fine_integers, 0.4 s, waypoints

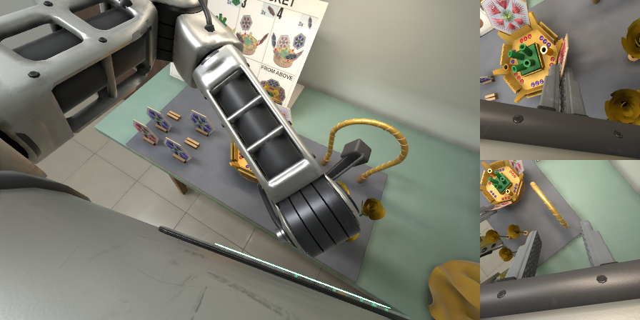R 386 -232 315, 34 41 -85, 77 -64 0, 50. L 309 -12 131, 61 9 -79, -55 -67 -50, 4. Base. Head 19 60. Camera 103 21 504, 47 16 -87, 32 -95 0
38570,-23230,31538,-25467,-11932,-7316,5010,30850,-1193,13142,-24716,10552,-7896,427,0,0,0,3292,10510

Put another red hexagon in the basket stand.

38563,-23235,31525,-25467,-11934,-7313,5010,30883,-887,12765,-24746,10441,-7863,31,-24,-3,1,3300,10492
